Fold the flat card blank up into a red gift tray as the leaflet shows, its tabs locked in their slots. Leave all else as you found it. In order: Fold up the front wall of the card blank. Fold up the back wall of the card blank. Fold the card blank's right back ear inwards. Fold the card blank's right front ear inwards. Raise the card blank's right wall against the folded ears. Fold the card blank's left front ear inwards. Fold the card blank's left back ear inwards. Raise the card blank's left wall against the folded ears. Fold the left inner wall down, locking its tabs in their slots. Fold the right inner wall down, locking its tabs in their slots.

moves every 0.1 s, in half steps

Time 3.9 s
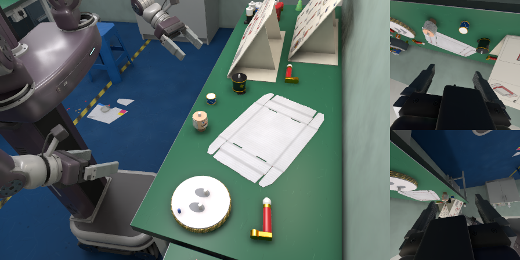C545 R422632363544565562415508552094e398526324 L482615462566554448554513583094e425518488

R498498502500500500493 L498498502500500500493
R496502503494484503500 L495500493491496509500
R494506503487458508481 L493504479479490523488
R494512499476430516500 L488508463464480542500
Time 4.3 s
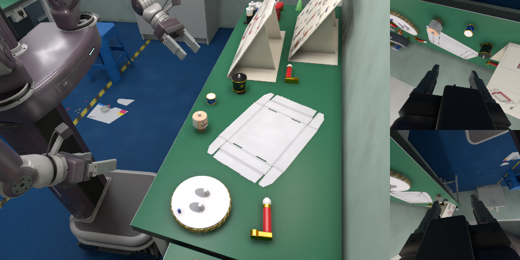C545 R422633364534568565409508540074e402525326 L482616460564556447550522584075e426517488

R491516495465406522488 L484512450454472558487
R493516491455396523500 L481514442450466568500
R496514484450398520487 L481512440450464572487
R499512482450404516500 L477512441455462574500
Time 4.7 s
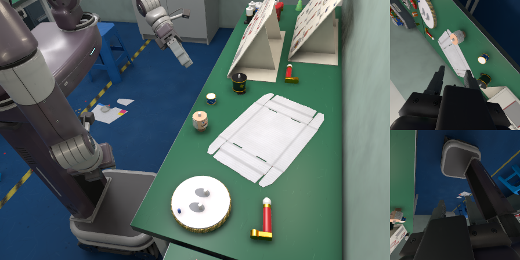C545 R420637362481586547404494472049e421519343 L479619448549562439511565575049e433516483

R501508482451410510487 L477510441461460575487
R505506481456418501500 L477510443465458576500
R512504484463426496487 L477510441469456578488
R517504489477444483500 L479512441474454579500
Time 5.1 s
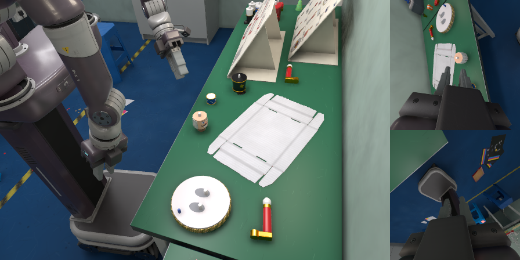C545 R423638358465594496439474425023e431516363 L474622434530569434445569547024e439515475

R519504495494462471488 L479512441478454580487
R520502499510480458500 L479510442484452579500
R523498505519494453489 L477510443488450579489
R523494507524502448500 L479510442492448578500
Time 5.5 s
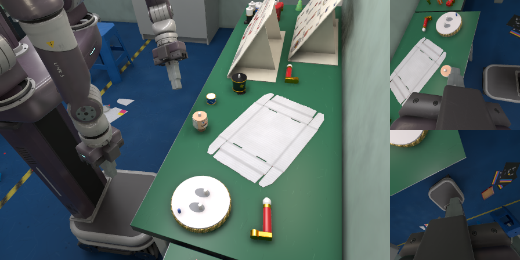C545 R428639358495600500444497417000e425513362 L469624421512573433405528515000e444515466

R525490506526508447500 L479510442496446578500
R525488506529510451500e456504438 L481510444502444577500
R523486507534510456500e465512428 L481510444506444576500e506506473
R522484509539506466500e479510453 L481512444509442575500e507516454
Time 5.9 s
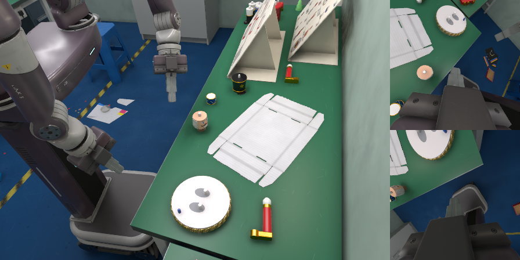C545 R433636359528594520444533424000e416513350 L466627409496577436406475476000e446517457

R518482509542500473500 L479512444513442573500
R514480510542488483500 L481510444515442573500
R510480511540474494500 L482510446519440570500
R505484507531464501500 L485508452521446561500
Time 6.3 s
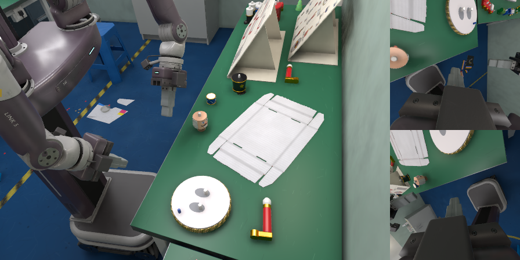C545 R436632361532581549457559431000e413516339 L462630397481579441447442439000e447521447

R499488506519462507500 L486506464517456548500
R496492503509470507500 L491502479511472531500
L495500493
hold
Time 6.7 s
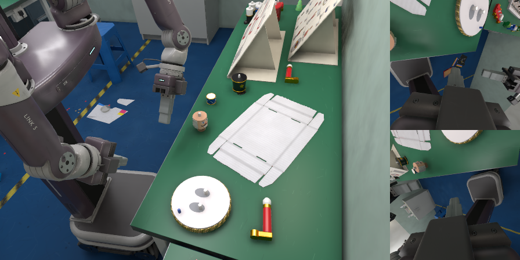C545 R436631361520578559466562429000e415518337 L461631393476579443469438428000e447524443

L498498502500498500500
hold
L498498502
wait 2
R499498504
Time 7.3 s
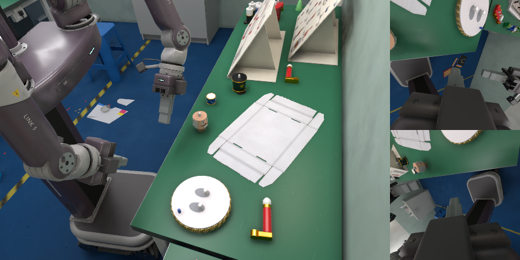C545 R436631361520578559466562429000e415518337 L461630393476579443470438427000e447524443

R497496505 L497496505
R497496505
hold
hold
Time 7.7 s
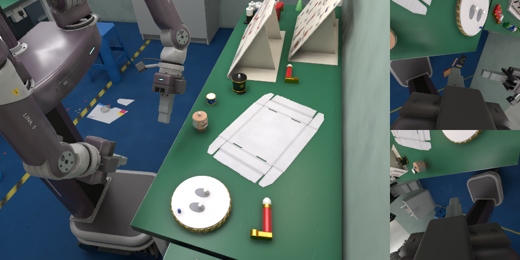C545 R436631361520579559466562429000e415518337 L460630393476579443470438427000e447523443

hold
B502502499
B506507496
B513515491
B520523486
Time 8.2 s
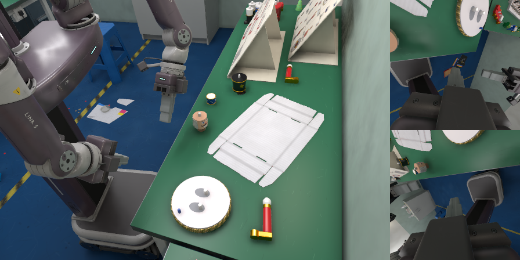C545 R438631362521578558466562429000e417518339 L462630394476579444468439427000e450523445

B527530482
B532536478
B537541474
B541545471
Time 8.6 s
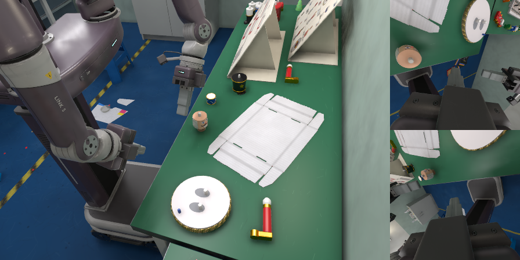C545 R449631371525579557461562431000e426518348 L475630400472579445464438430000e466523451

B544549470
B547552468
B548553467
B549553467
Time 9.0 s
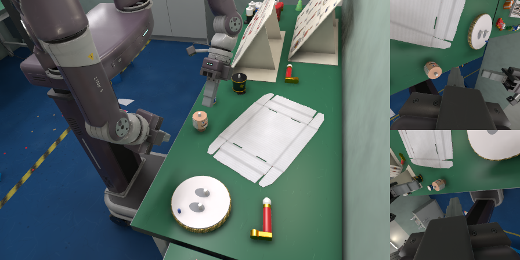C545 R465631380530579554455562435000e440518360 L494630408467579448458438433000e489523459

B548552468
B546550468
B543547470
B539544473
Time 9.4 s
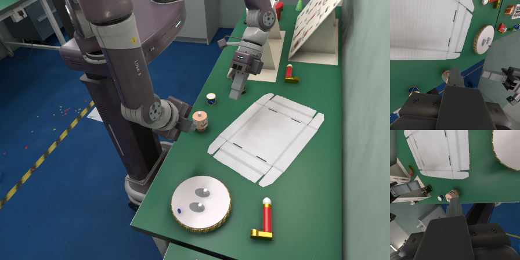C545 R480631388534579552450562439000e456518370 L512630412463579451453438437000e513523465

B534539477
B529533480
B523526484
B517519488
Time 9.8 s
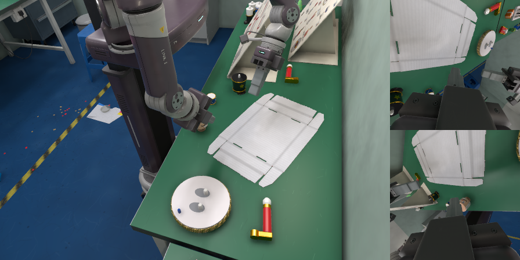C545 R495631394537579549446561443000e467518377 L527630416460579453448438441000e530523468

B510511493
hold
hold
hold
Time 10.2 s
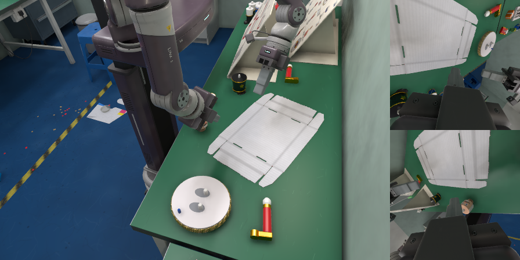C545 R497631394538579549445562443000e469518378 L530630416459579454448438441000e533523468

hold
hold
hold
hold
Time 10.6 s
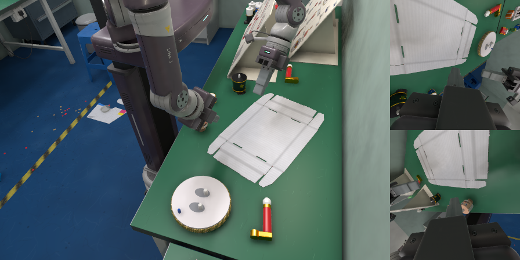C545 R497631394538579549445562443000e469518378 L530630416459579454448438441000e533523468

hold
R512532485496500502500 L503532480
R530566466492500502500 L511568456
R538586460492502502500 L514588445500502500500
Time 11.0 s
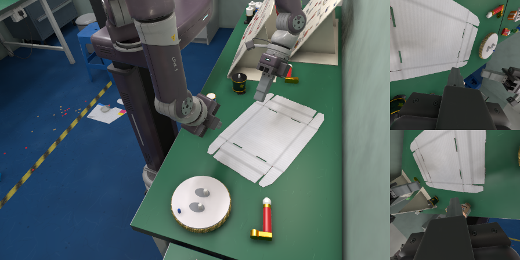C545 R499638391537580547445560442000e472524375 L530637412459579454448439441000e534531464

R536588461492502502500 L515588447
R528590467490502503500 L510590459
R520586474490502503500 L508586469497500499500
R511562487492502502500 L504564482
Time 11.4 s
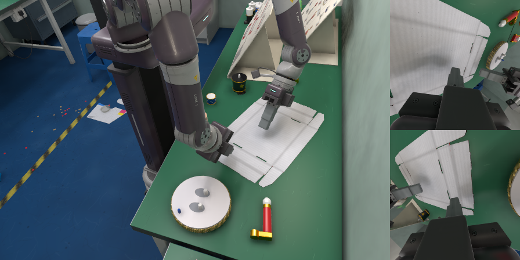C545 R506656383536583543443556440000e478540371 L533655402458579455447438442000e536551458

R504536495 L502538495
R500518500 L500518500
R499514503 L499512503
L499510503
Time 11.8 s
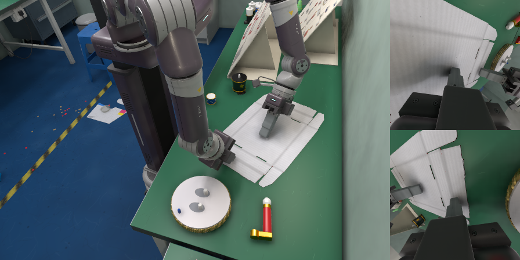C545 R506661382536584541443555439000e479545370 L533661401458578454447438442000e536557458

hold
L499508503502500499500
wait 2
R499508503
R500510500
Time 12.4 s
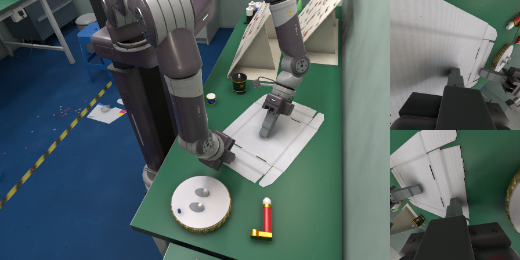C545 R506662382537583541443555439000e479546370 L533661401458578454447438443000e536557458

R504510491499496503500 L503508496502496499500
R512510480499492503500 L507508487502492499500
R521512467498488501500 L510508481502488499500
R526512459498486501500 L512510476502486499500
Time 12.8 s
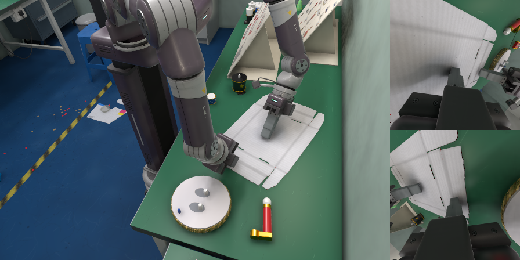C545 R508661379533583544447555436000e480547369 L535661399461578452450438439000e536558457

R530512457498486501500 L514510475502484499500
R531512459498484501500 L514510475502484499500
R532514458497484499500 L514510475500484500500
R532514461497486499500 L512512476500484500500
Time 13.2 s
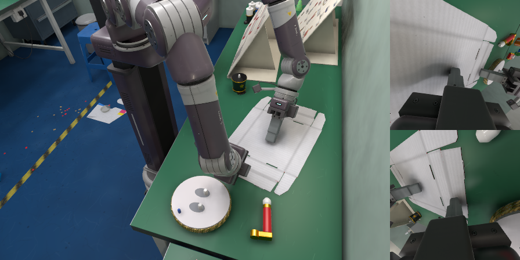C545 R513661371528583548454555430000e482551369 L538660394467578448457438434000e535558457

R528514467496488500500 L509512477501486502500
R524514476497490499500 L507512483503490501500
L502510490500494500500
R508512498 L496510497
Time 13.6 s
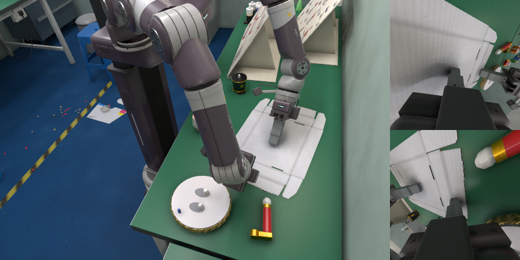C545 R516661367525583550458555428000e484555369 L539661392470579446461438432000e534559456

R504512503
R504512503497500499500
hold
hold
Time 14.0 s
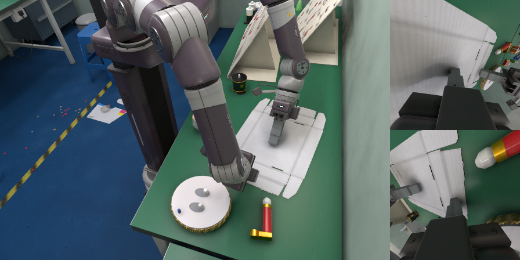C545 R516661367525584549459555427000e484554369 L539661392470578445461438432000e534559456

R501490502 L496510502
R497470508
R491464543502502499500 L497510504
R484472583504502500500
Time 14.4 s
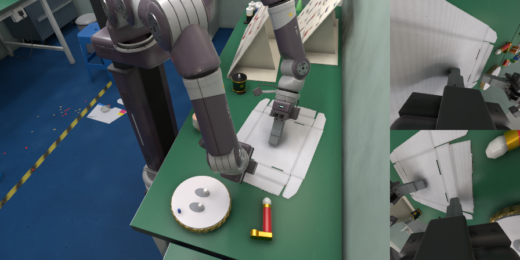C545 R515657373526583549458555428000e484548370 L539661392470578446462438432000e535558456

R481484607506502499500 L497510504502500499500
R483492610506502499500
R483500610508504498500
R483506610508504498500
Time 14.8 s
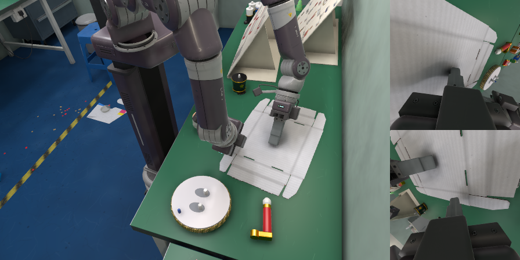C545 R512656395528581552457559432000e487542375 L539661392470578446462438432000e535559456

R487516608508502498500
R490522598507502501500
R494520562
R497516524
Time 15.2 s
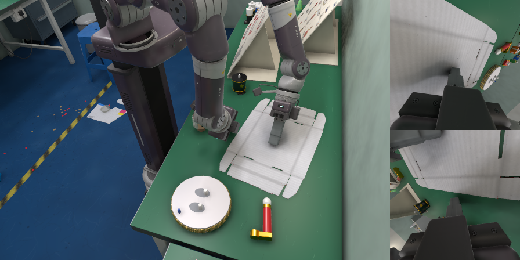C545 R510660411528579554456561434000e492545380 L539661392470578446462438432000e534559456

R500514504
R500510500
R500506500
hold
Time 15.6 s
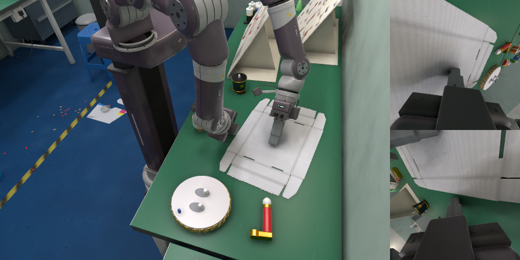C545 R510662411529579555456562434000e493547380 L539661392470578446462438432000e534559456

hold
R507504496 L497516504
R512504494 L497520504
R520504490
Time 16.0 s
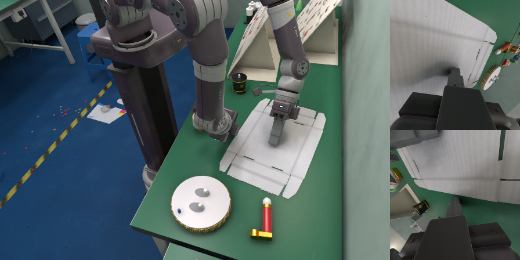C545 R510661411528579555456562434000e493547380 L539661392470578445461438432000e535559456

R520506490
R516504492
hold
R512498496
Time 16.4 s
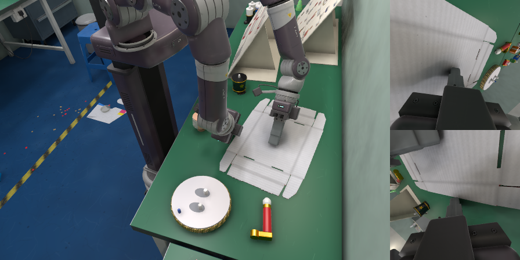C545 R512661410528579555456561434000e493547380 L539661392470578445462438432000e535559456

R510492497
R510486497
R511480494
R514476493
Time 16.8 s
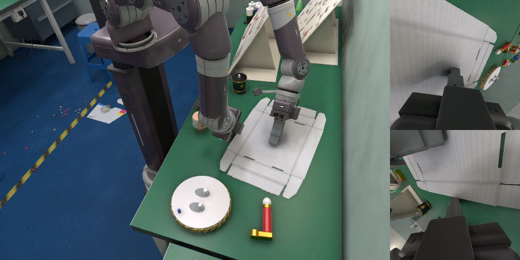C545 R513659409527579555456561434000e494545381 L539661392470578445462438432000e535559456

R514474493
R503482501
R487496509
R483518511
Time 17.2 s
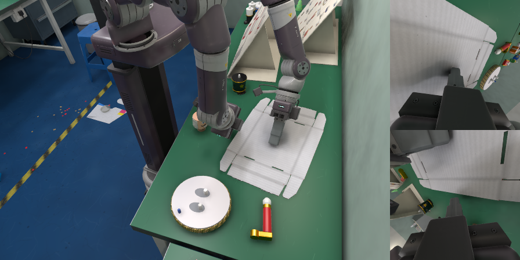C545 R512657410528579555456561434000e493542381 L539661392470578445462437432000e535559456

R491534505
R505528497
R514510493
R514492493
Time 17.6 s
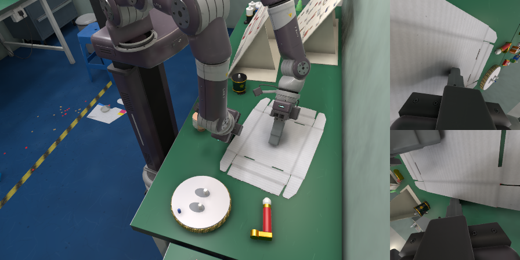C545 R512661410528579555456561434000e494547380 L539661392470578445462438432000e535559456

R514480493
R519476488
R522478486
R527482483
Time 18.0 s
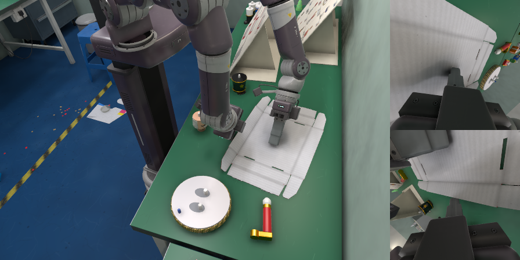C545 R514657409527579555456561435000e494543381 L539661392470578445461438432000e535559456

R533484481
R535492477
R537500476
R531504482499502498500
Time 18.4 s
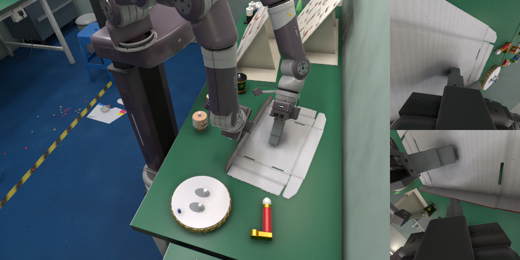C545 R520655405528579555456562434000e495542382 L539661392470578445462438432000e535559456

R526508484
R520510487
R517508489
R511506494
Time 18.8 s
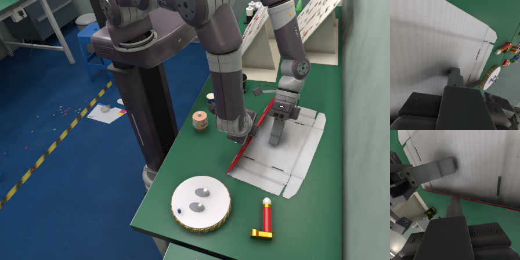C545 R523657403528579555456562435000e496544382 L539661392470578445462438432000e535559456

hold
R504500498
hold
R500498500
R490490507 L497520504
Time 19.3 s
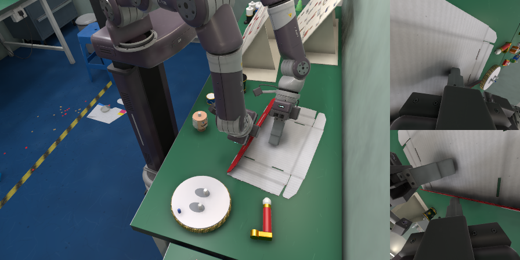C545 R523657403528579555456562435000e496544382 L539661392470578445462438432000e535559456

R477480516
R466480522
R464482521
R471474501
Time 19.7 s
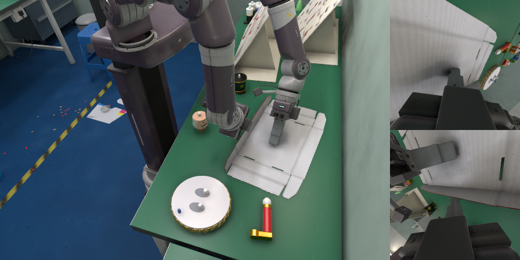C545 R517653407529579554456561434000e494540382 L539661392470578445462437432000e535559456

R487464475500500500500
R521472449495500496500
R553486432490500489500
R576496429488500486500
